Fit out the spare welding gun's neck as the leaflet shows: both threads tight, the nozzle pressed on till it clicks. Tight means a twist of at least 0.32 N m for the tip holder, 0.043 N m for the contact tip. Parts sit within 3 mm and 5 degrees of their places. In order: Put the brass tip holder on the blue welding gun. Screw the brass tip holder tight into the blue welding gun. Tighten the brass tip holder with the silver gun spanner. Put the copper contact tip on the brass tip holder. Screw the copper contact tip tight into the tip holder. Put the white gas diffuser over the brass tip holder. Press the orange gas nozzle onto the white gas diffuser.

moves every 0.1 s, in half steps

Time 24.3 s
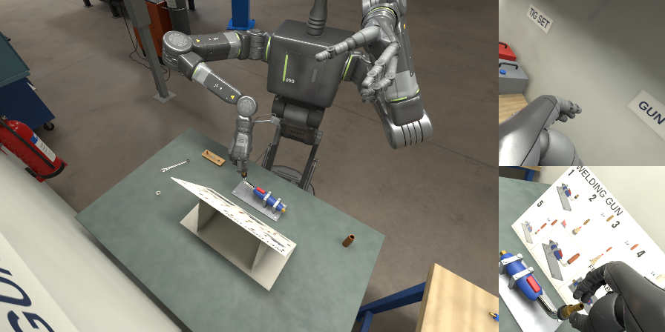C552 R496676387500600501487501401018t515532625i524563625m507566626r490541561l478540556e437598452 L541555348417531454452504588096t515512623i521394624m504394625r487393622l472396602e605607367

R498496504499408498500i500499500m499496500r500499504
R498498501499418498500m500498500r500500502
R500498500499430498500r500501501l500500501e509458506
R499496498499444498500r500500501
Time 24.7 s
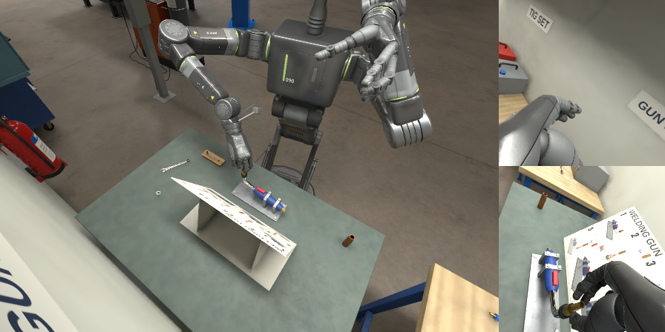C552 R496676388500600500545500411016t515531624i524562625m507563626r490540565l479539559e435591459 L541555348417531454452504588096t515512623i521394624m504394625r487393622l472396602e605607367

R499496498500450500500e503494498
R499498498500452500500e485542507
R500498500500452500500e476574511
R500498503498442501500e479596506
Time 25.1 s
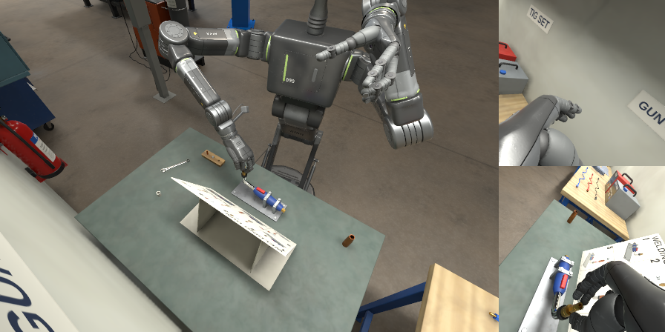C552 R496675387500600500572500430016t515531624i524562625m507563626r490540566l479539560e434596459 L542555348417531454452504588096t515512623i521394624m504394625r487393622l472396602e605607367

R500500503498428501500e489604496 Le500498500
R498500501500418500500e504592479
R500500500500402500500
R502498499500388500500
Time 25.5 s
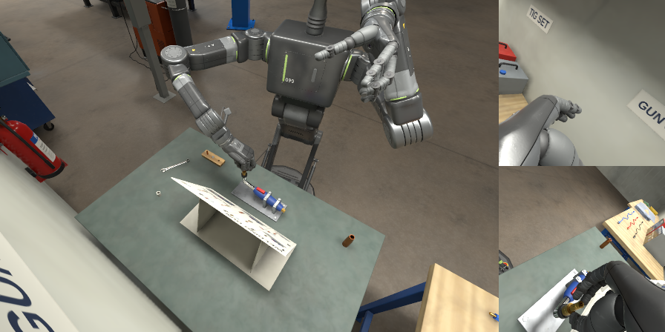C552 R495675387500600500598500479016t515531624i524562625m507563626r490540566l479539560e434614455 L541555348417531454452504588096t515512623i521394624m504394625r487393622l472396602e605606367

R504498499500382500500e557520416
R504498499498380501500t500502500i500498500m500497500
R503498500498378501500t500505500i500495500m500494500e576498412
R503498500500378503500t500505500i500495500m500494500
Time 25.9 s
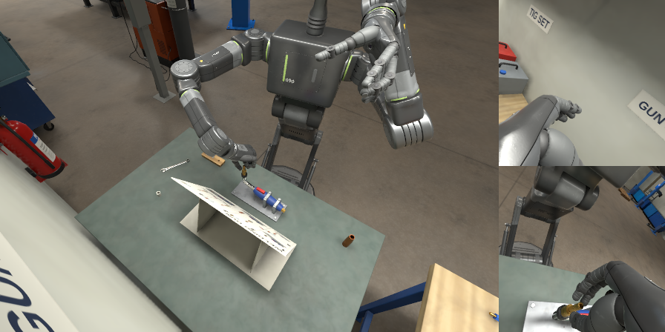C552 R496675387502600499582499558012t515533624i524560625m507560626r490540566l479539560e446617439 L541555348417531454452504588096t515512623i521394624m504394625r487393622l472396602e605606367

R503498500498380504500t500505500i500495500m500494500e580486427
R503498500498386504500t500505500i500495500m500494500e572478440
R500498500501420504500t500500499i500495500m500494500
R498498501t500503499i500498499m499498499
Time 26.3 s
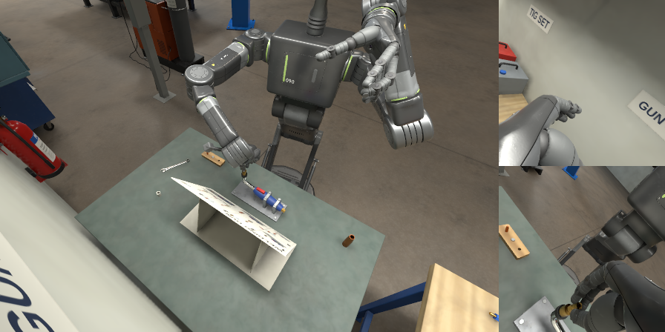C552 R496675387502600501522499598003t515536625i524556626m507553626r490540566l479539560e459614428 L542556348417531454452504588096t515512623i521394624m504394625r487393622l472396602e605607367

R497498502498492504500t500508498i499496498m499498498r500500499l500500499
Rt501512496i498495497m499497497r500500497l501500497
Ri498494498
Rt502511496m500497499r500500497l501501497
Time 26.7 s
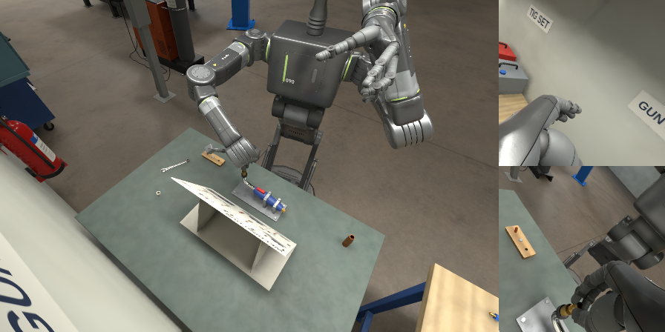C552 R496675387501600500518500598000t514538624i524555625m506551624r490540564l479539557e460614427 L542555348417531454452504588096t515512623i521394624m504394625r487393622l472396602e605606368

R498498504500522500500t503512496i499493497r500500497l501500497
R498500504500564500500r500500497l500500498e467504525
R498500504500602500500i498493497r500500497l500500498
R496498505500618500500r500501497l500500498e431504558
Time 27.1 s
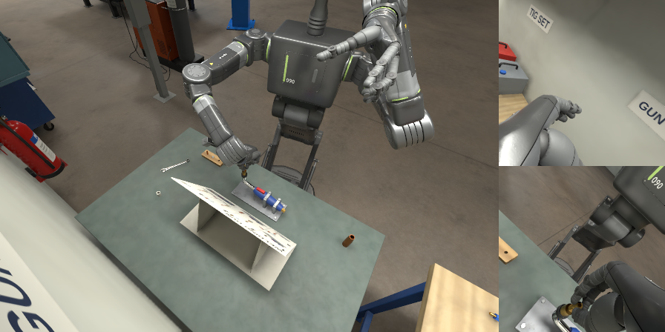C552 R496675387500600500553500585000t514539624i524554625m506550624r490540560l479539554e454615431 L542555348417531454452504588096t515512623i521394624m504394625r487393622l472396602e605606367

R496498505500622497500
R498498507499620498500r500501498l500501498e425496580
R499498506499622498500
R499498506499622498500e437480589
